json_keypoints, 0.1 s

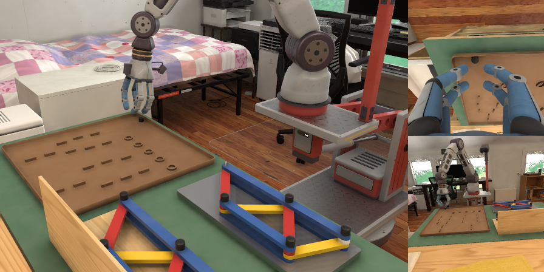R 801 -262 56, 20 1 -98, 0 100 1, 28, tips 18 -21 147, 18 22 147, -18 21 146, -18 -22 147. Base. Camera 1381 802 508, -57 -71 -42, -78 62 1
{"arm": {"points": [776.3, -262.6, 173.8, 800.7, -285.6, 56.2, 800.8, -238.1, 56.5], "thumb": [18.4, -21.4, 146.8], "index": [18.4, 22.2, 147.0], "middle": [-18.4, 21.4, 146.5], "ring": [-18.4, -21.9, 146.7]}, "base": [0.0, 0.0, 0.000]}

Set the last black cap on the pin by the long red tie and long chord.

{"arm": {"points": [775.4, -263.0, 166.8, 800.1, -286.4, 49.3, 800.3, -238.9, 49.4], "thumb": [18.4, -22.0, 146.9], "index": [18.4, 22.3, 147.2], "middle": [-18.4, 21.5, 147.2], "ring": [-18.4, -22.5, 146.6]}}
